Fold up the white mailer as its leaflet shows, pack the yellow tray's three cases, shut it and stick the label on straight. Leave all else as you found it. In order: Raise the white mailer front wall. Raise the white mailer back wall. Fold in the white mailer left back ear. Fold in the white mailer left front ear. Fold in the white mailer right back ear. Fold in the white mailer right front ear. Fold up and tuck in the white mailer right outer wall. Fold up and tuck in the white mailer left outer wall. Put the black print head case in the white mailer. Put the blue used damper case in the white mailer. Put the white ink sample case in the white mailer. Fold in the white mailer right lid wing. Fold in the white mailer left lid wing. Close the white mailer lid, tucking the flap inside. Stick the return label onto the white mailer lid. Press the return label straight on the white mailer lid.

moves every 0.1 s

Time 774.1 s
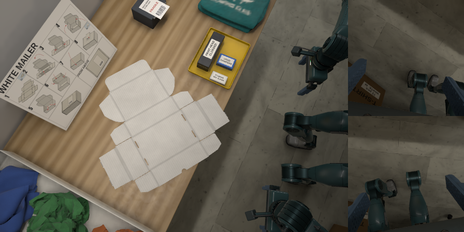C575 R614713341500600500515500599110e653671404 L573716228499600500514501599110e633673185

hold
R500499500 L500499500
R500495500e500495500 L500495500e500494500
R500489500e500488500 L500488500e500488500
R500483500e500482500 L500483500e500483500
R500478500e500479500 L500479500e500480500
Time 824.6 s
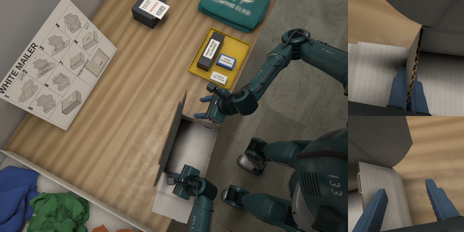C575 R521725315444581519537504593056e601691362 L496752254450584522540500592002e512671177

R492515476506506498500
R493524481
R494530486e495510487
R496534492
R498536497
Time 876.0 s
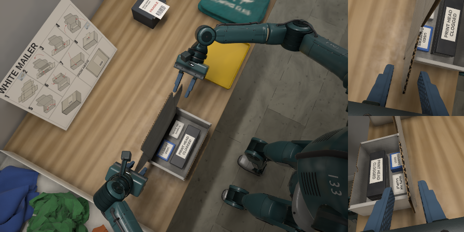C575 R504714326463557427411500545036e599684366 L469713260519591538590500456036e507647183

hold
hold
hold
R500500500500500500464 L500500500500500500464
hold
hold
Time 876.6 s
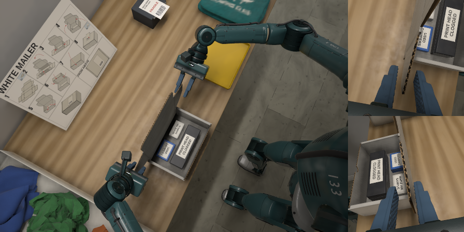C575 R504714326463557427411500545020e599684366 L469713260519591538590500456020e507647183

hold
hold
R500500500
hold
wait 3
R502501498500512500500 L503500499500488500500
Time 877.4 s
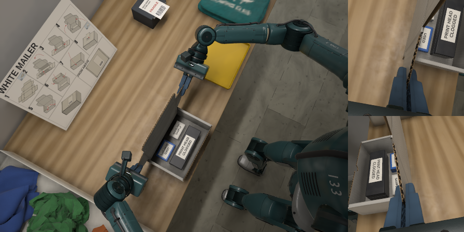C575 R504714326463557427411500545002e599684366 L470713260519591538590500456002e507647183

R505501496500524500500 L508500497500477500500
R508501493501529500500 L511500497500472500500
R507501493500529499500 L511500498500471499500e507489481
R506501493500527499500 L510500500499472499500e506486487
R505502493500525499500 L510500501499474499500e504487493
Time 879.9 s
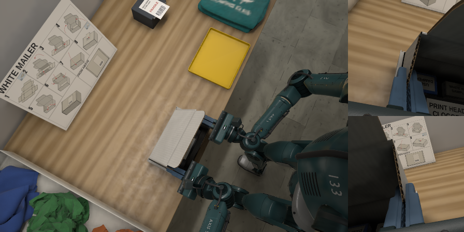C575 R517723309411504546546500589002e618718338 L493722260423552538544499590002e509658178

hold
L499502499499500499540
hold
hold
hold
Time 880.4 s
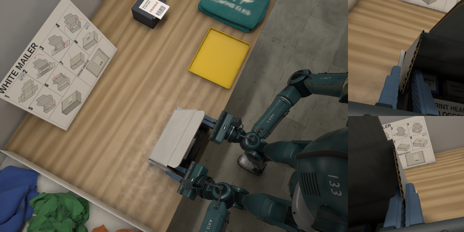C575 R517723309411504546546500589002e618718338 L493722260424553538544500590023e509658178

L500500500
hold
hold
hold
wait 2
L506493495499501499500
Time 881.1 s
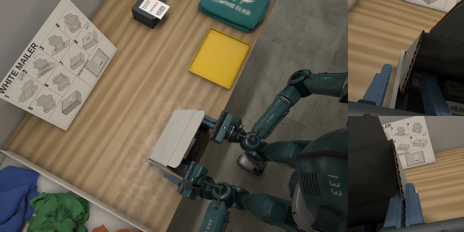C575 R517723309411504546546500589002e618717338 L493722260424553537544500590042e509658178

L518482486496504498500e508496476
L517475479490510495500
L502476476481518492500
L489478478476523490500
L486479479476524490500
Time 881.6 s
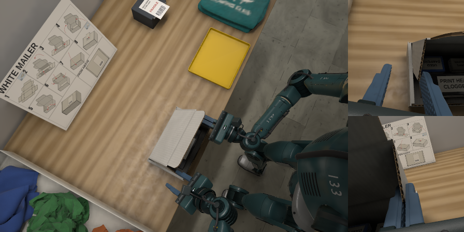C575 R517723309411504546546500589002e618718338 L496712249439570537564515576042e517645161

L486479482477524491500
L486479487478526494500e511484488
L487480495478528497500e501492501
L490482504479530500500
L491482511480532503500
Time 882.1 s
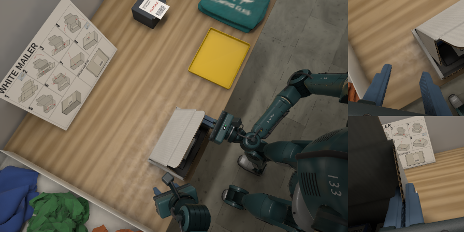C575 R517723309411504546546500589002e618718338 L490701245462588528591530528042e521635157

L491483513481532504500
L490483514482532504500
L491483515483531505500
L497486522485527504500e490481532
L508491533490517503500e489481540
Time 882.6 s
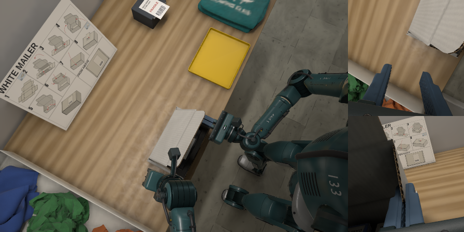C575 R517723309411504546546500589002e618718338 L486692253469594517588535467042e515626171

L519497541495509501500e489485545
L526503542498503500500e491491545
L527509533499501498500e493497538
L526516518498500496500e495502525
L522524504497500494500e495507514
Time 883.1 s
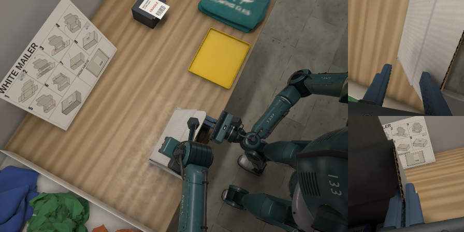C575 R517723309411503546546501589002e618718338 L497694271472595514585531457042e510622191

L517532497496500492500e494513509
L510537497496500490500e493518510
L501536501495500488500
L495531504495500488500
L490525505496500490500
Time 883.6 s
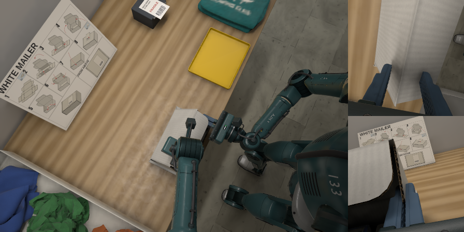C575 R517723310411503546546501589002e618718338 L501709271489599505589512455042e507629197

L489517505497499493500
L493509503
hold
hold
R500499499500499500528
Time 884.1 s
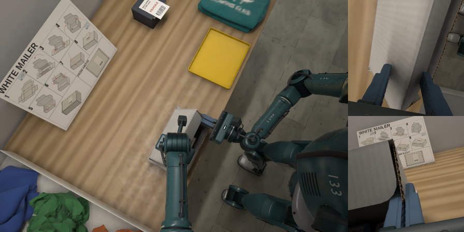C575 R517723309411504546546500589002e618718338 L498713272495600502589505456043e506633201

L498503499
hold
L499503500501500500500
hold
hold
hold
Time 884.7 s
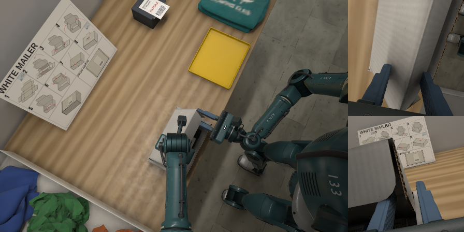C575 R517723309411504546546500589030e618718338 L498713272495600502589505455043e506633200

hold
R509499496
R528497490500499499500
R539495494501496493500
R533493513503491482500e526483535
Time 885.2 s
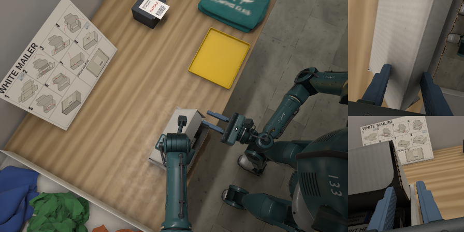C575 R529721307410510542542496591030e624718340 L498713272495600502589505455043e506633200

R521491530505487473500e519468553 L500507498502500504500
R516489536505485470500e513457558 L505513495505500510500
R516489536505484469500 L510517492507499515500
R516489535506484470500 L511518492508499517500
R517489535506484471500 L510519492509500517500
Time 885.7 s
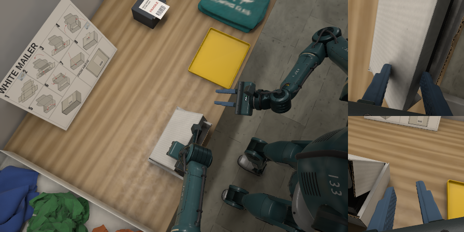C575 R537715326418554521507472596030e632695367 L502719270473595513585530457043e507632197

R518489534505485471500 L508519493508500515500
R517489532505487473500 L508519493507500513500
R511493520503492482500 L509521494505500509500e496526496
R504498508 L509522494503499505500
L505515496
